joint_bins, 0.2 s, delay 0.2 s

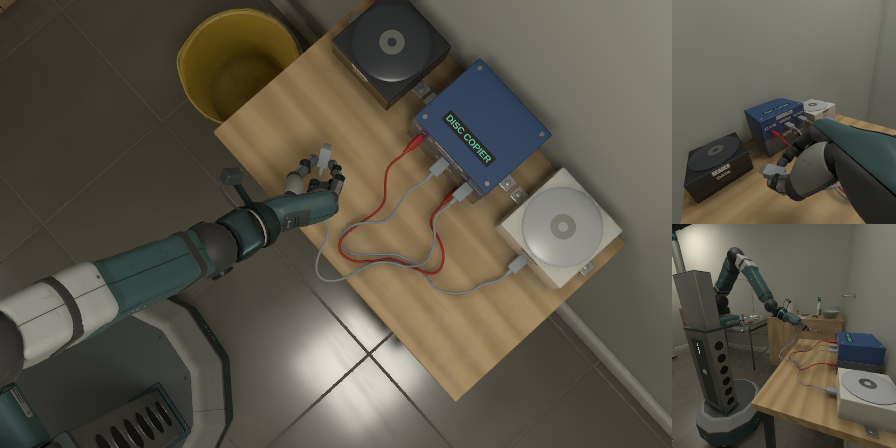R joints 93 37 109 -25 63, 68 -664 122, 51 -57 -65, -74 -67 0, 4, tips 16 34 124, 15 62 125, 7 45 63. Torso joints 587. Base. Camera -113 -557 1373, 8 -6 -100, -57 -82 1

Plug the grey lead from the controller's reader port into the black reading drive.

128 128 128 128 128 0 128 128 128 128 128 128 128 128 128 128 180 126 109
